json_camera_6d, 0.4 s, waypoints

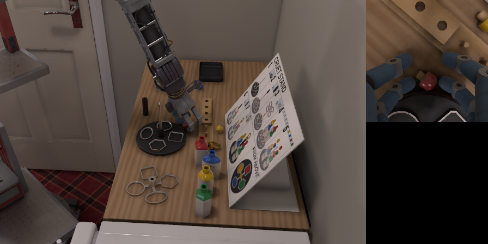R 20 -3 1286, 27 60 75, 61 50 -62, 36, tips 18 -26 147, 18 26 147, -18 24 147, -18 -25 147. Base. Camera 827, 0 -78 -62
{"arm": {"position": [0.020, -0.003, 1.286], "rotation": [0.744, -0.625, 0.236, 0.612, 0.497, -0.615], "gripper": 0.036, "thumb": [0.018, -0.026, 0.147], "index": [0.018, 0.026, 0.147], "middle": [-0.018, 0.024, 0.147], "ring": [-0.018, -0.025, 0.147]}, "base": [0.000, 0.000, 0.000]}

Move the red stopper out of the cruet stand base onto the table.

{"arm": {"position": [0.021, -0.002, 1.286], "rotation": [0.741, -0.627, 0.243, 0.617, 0.490, -0.616], "gripper": 0.036, "thumb": [0.018, -0.026, 0.147], "index": [0.018, 0.026, 0.147], "middle": [-0.018, 0.001, 0.146], "ring": [-0.018, 0.000, 0.146]}, "base": [0.000, 0.000, 0.000]}
